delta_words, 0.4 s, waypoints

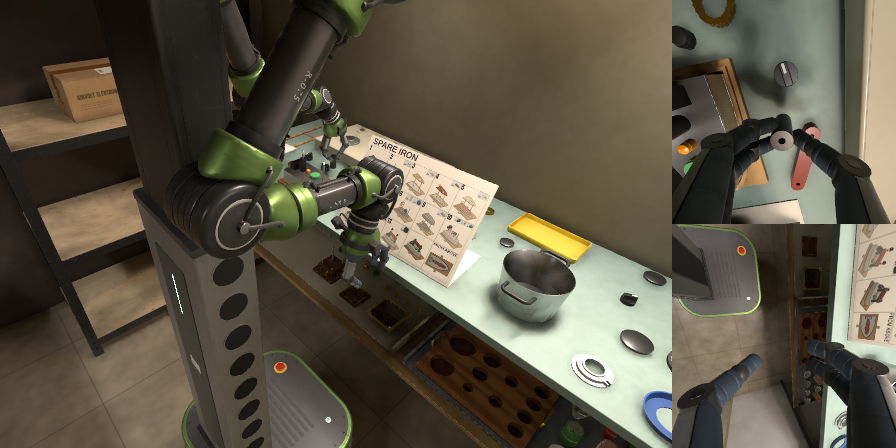R 97 611 668, 22 95 22, 67 -31 67, 49, tips 0 -34 146, 12 32 147, -12 32 147. L 23 690 1388, 0 100 -1, 89 1 46, 14, tips 0 16 145, 12 -15 146, -12 -15 146. Base. Camera 775, 3 59 81, 100 -4 0

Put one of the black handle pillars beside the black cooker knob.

R right 0 open 1t500500500i500500500m500500500 L right 4 down 26 away 20 tipaway 1 ccw 6 close 14t500493498i500507498m500506498
